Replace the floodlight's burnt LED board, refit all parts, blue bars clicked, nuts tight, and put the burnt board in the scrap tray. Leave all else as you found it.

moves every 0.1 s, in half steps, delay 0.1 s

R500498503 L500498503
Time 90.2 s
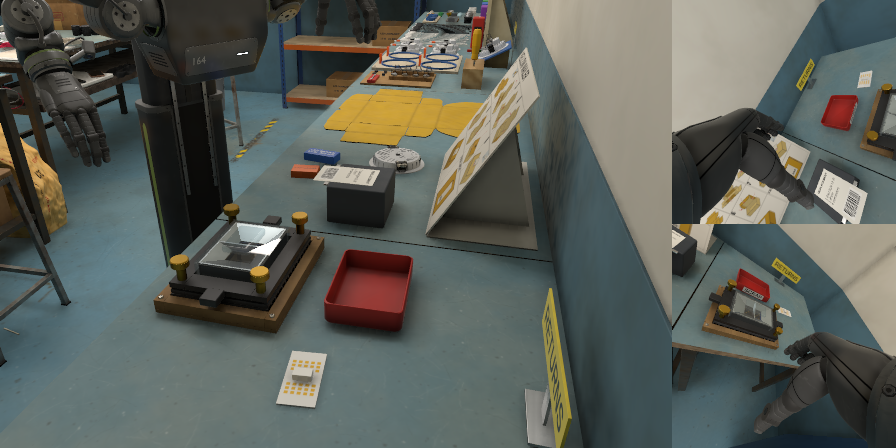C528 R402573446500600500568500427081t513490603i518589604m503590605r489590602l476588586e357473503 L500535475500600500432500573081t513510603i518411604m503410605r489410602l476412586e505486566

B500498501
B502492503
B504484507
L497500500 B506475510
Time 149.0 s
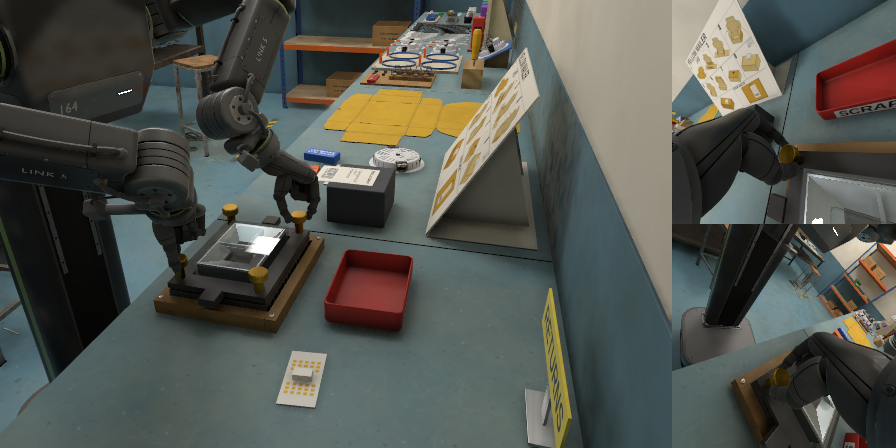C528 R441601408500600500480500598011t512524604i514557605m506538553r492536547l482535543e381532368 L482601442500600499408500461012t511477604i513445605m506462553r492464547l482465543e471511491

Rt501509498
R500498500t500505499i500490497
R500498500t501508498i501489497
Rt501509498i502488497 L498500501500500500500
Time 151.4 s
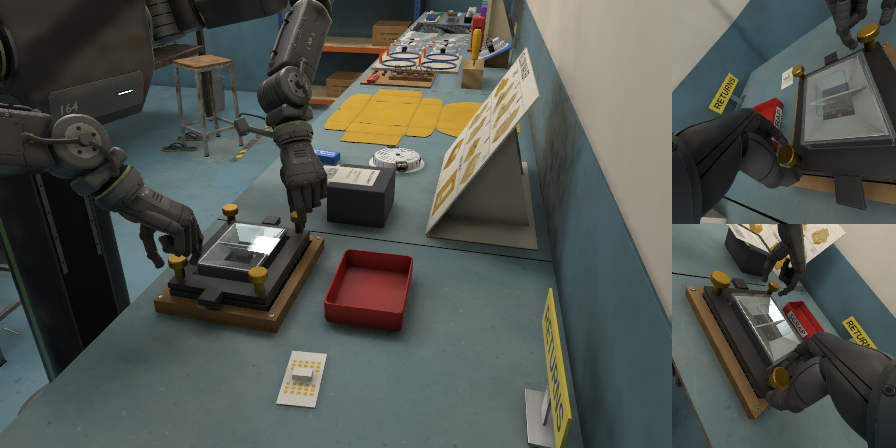C528 R441601409499600500600501503021t512516604i512563605m505536562r491534554l482533550e361533364 L482601442500600502478498598021t513484604i513437606m505464562r492466555l482468549e485516527

R500498500499570498500 L502496499497566500500
R500498503499574498500 L502498499497570500500
R500498503500578500500e572506508 L501498502498578501500
R501500507501584502500e599470522 L499498506498586501500
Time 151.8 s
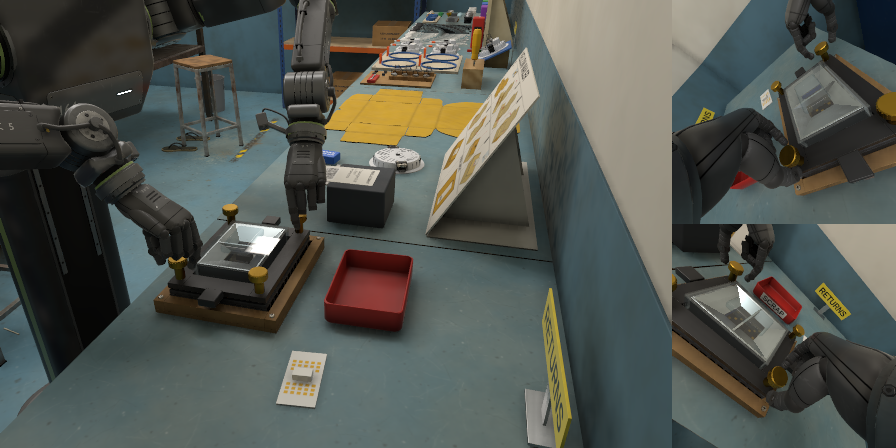C528 R440600408500600500595500468021t512516604i512563605m505537562r491534555l482533550e366535365 L482601441501600501511499599021t513484604i513437606m505464562r492466556l482467550e486518528

R501502507501598502500e647392552 L498498504498602501500
R500500503500612503500e675344588 L497498503498614501500
R498496494496616501500e661344608 L497498503498616501500
R498494491494604502500e620388600 L497498503498602501500
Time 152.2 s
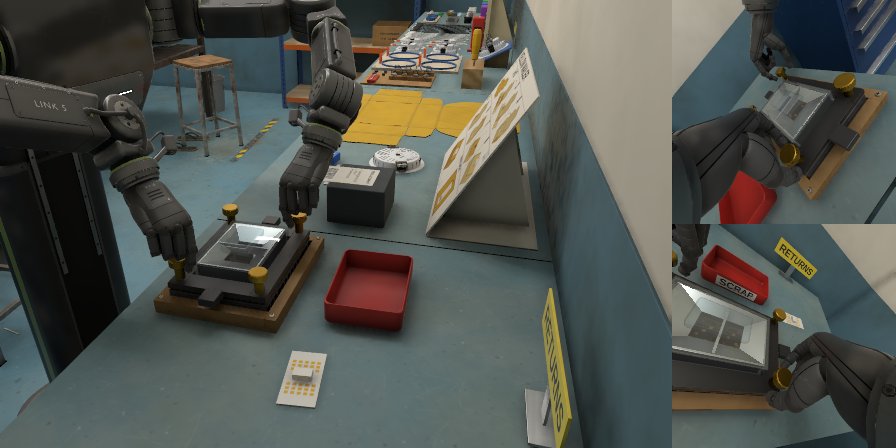C528 R441601410500600503566502425021t512516604i512563605m505537562r491534555l482533550e387523371 L482601441500600501561499579021t513484604i513437606m505464562r492466556l482467550e488535528

R495494494496572501500e572438570 L496498501498570501500
hold
hold
hold
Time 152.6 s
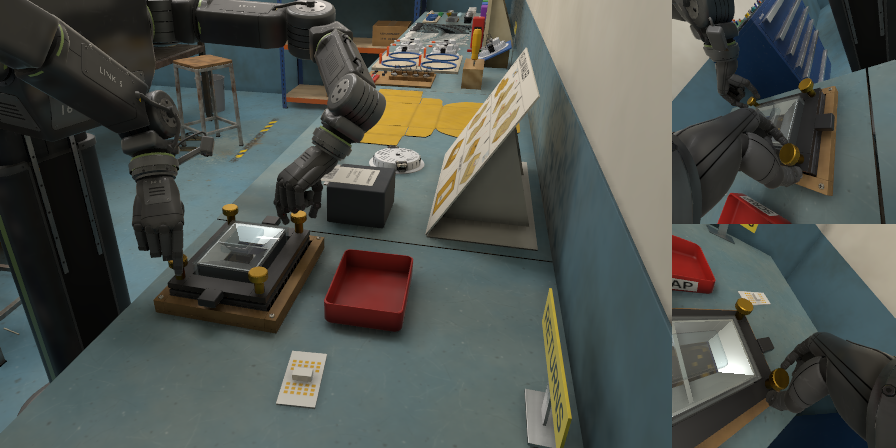C528 R441600409500600500523500403021t512516604i512563605m505537562r491534555l482533550e402509384 L482600441499600500591501542021t513484604i513437606m505464562r492466556l482467550e486539518

hold
hold
R498500501500496500500t500504500i500496500e501494504 L498498501499496498500t500495500i500506500
R497500500500494500500e501488507 L497498500499494498500
R497498500500494500500t500504500i500496500 L496498501i500506500
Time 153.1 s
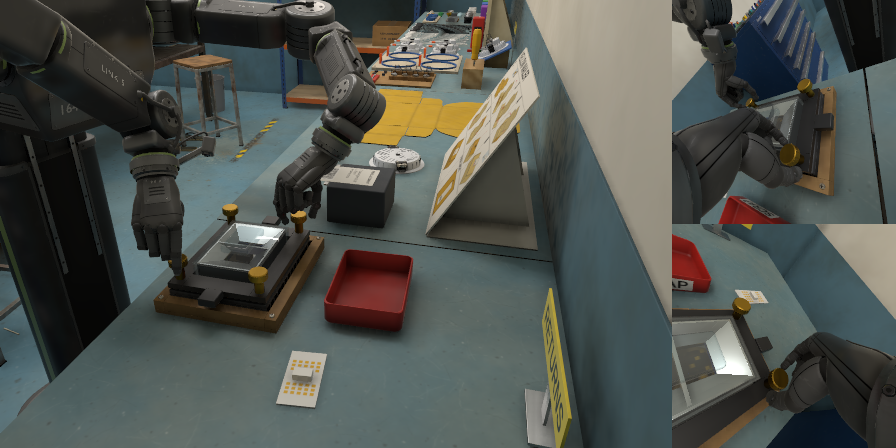C528 R441600409500600500523500403020t512517604i512562605m505537562r491534555l482533550e402508384 L482600441500600500591500542020t513483604i513438606m505464562r492466556l482467550e486539518

Rt500503500i500496500 L496498501500496500500t500496500i500506500
R498498501500496500500t500503500i500496500e502492506 L497500500500494500500i500506500
R498500501500488500500t500503500i500496500e501486507 L498500501500488500500t500501500i500503499
R498500501500460500500t500499500i500495500 L498500501502460499500t501495499i501507498r500500499l500500499
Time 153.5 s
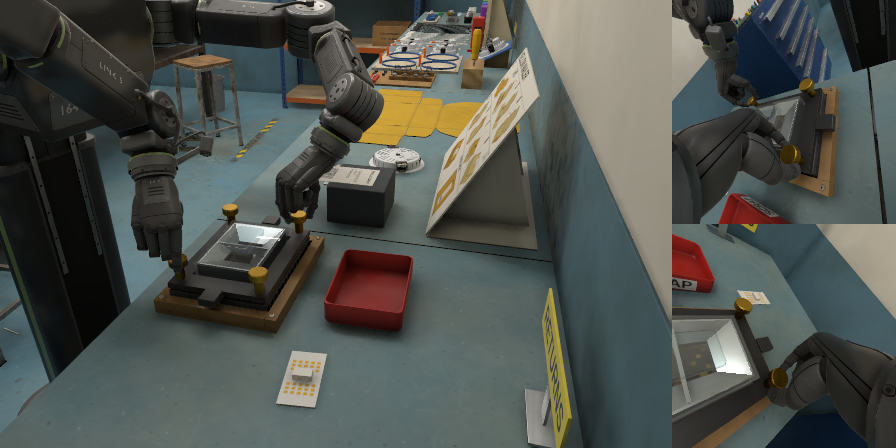C528 R441600409500600501526501403014t512521604i513557605m505537562r491534555l482533550e402507385 L482600441500600500589500545013t512479605i513444606m505464562r492466556l482467550e487539519

R500498500500426500500t501503499i501496499l500500499 L500500503502426499500t501488497i501512496m500500498r500500497l500500498e508476553
R498498501500392500500t501506499i501494498m500500498r500500498l500500498e415516435 L498498501502392499500t502484496i502515495l501500498
R497498503500376500500t500508498i501494498m500500497l501500498e378548409 L498498501499376498500m500500497l501500498
R496498501499388498500t499509498i501493498r500500498l501500498e373564410 L498498501497388500500m500500497r500500498l501499498
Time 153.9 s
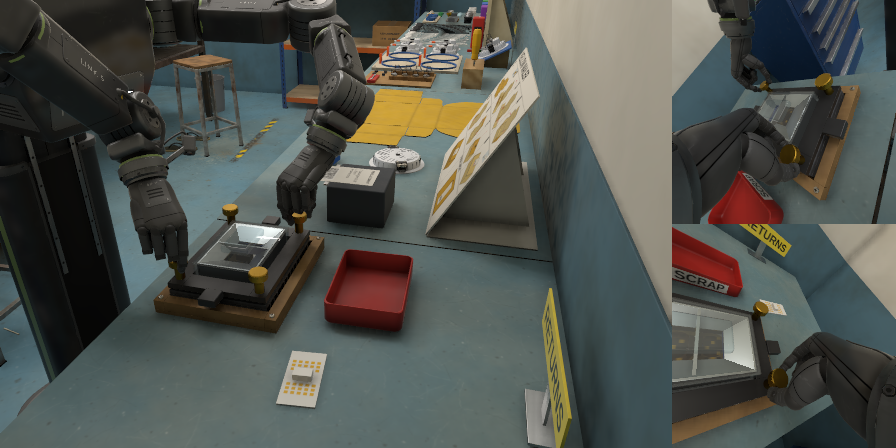C528 R441600408499600501557501418012t513521604i513556605m505537562r491534555l482533550e397505382 L482601441501600501569498573012t512478604i513445605m505464561r492466553l482467548e487535526

R496498498499408496500i501490497m500500497r500500498l501500498e384560433 L496498501496408501500r500500498
R497498500500426497500t500509498i502488497r500500498e409548456 L496498501496426501500m500500497r500500498l500500498
R500498500500434497500t499510497i502487496m500500497r500500498l500500498e421540467 L497498503498434501500e475406458
R497498500502432499500t499512497i502485496r500500498l500500498e427534475 L494498505501434502500m500500497r499500498l500500498e486452477
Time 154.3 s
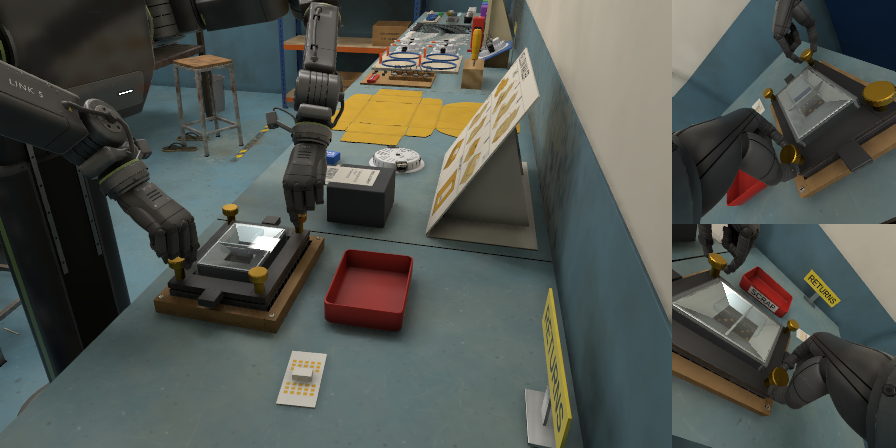C528 R441601409499600500593501463011t514523604i512556605m505537558r491534552l482533547e378514370 L482601441501600501517499599012t511479604i513446605m505464558r492466551l483467546e486520528

R497498500500422500500m500500497r500500498e435528481 L493500504501424502500e506520510
R497498500500410500500r500500498l500501498e449514488 L497498503500410500500t505486496m500500498r500500498l500499498e515558521
R498498501502408499500i503484495m500500498r500501498e477486501 L500496500496406498500
R497498500502414499500e501470507 L500496500496410498500t507488497m500499498r500499499
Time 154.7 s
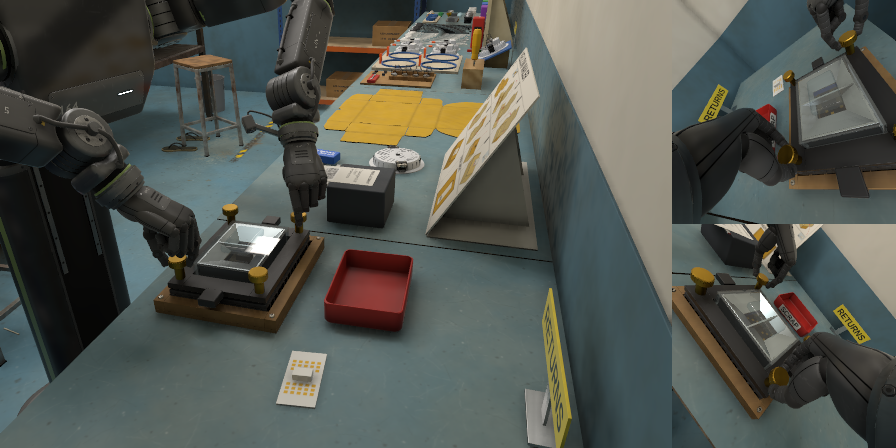C528 R441601409498600499600502506010t514524604i512557605m505537555r492534550l482533545e367518366 L482601442499600502476498597011t509477604i513444605m505464555r492466549l482467544e485517527

R499498498502424499500e515472508 L499498498497420497500
R500498497500430497500m500501499r500501498l500501499e507506499 L497498500499424498500
R502498499500422497500e494560487 L496498498502418499500e495508444
R500498500500404500500e496598483 L496498498502402499500t503487496r500499499l500499499e487498419
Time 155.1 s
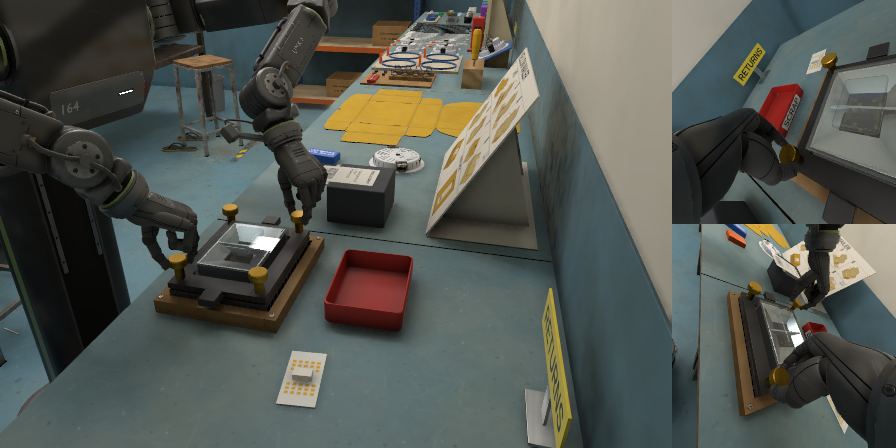C528 R441601408499600499586501551010t513524604i513557605m505537553r492535548l482534544e366515367 L482601442499600500433499574012t512478604i513445605m505463553r492466548l482466543e486523525

R497498500503384500500 L496498498502384499500e472472391
R494498499504368502500 L496498498502370499500e451448366
R496498501506364501500 L496498498502366499500e433434360
R496498501506376501500 L496498498502376499500e426442371
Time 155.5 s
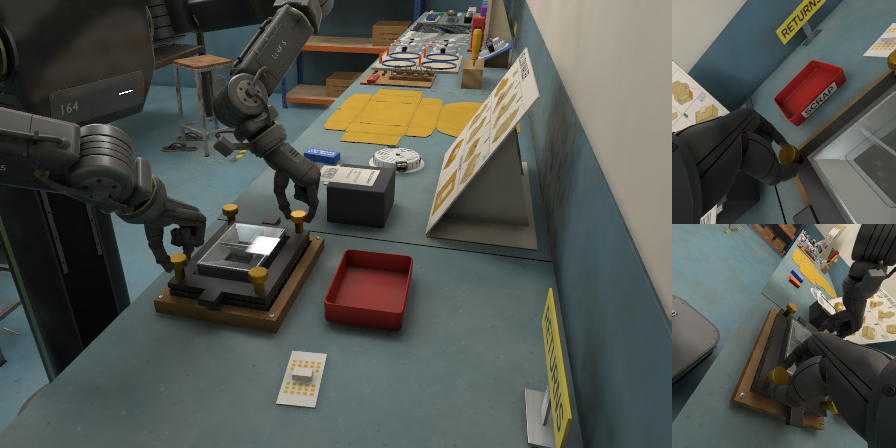C528 R441601408500600498532502595010t513525604i513557605m505538553r492535547l482535543e372530366 L482601442499600500401499512012t511478604i513445605m505463553r492465547l482465543e480517504

R498498501503398500500 L496496498502398499500e435460400
R498498501501436502500 L496496498502434499500
hold
Rt501509498i502486496r500501500
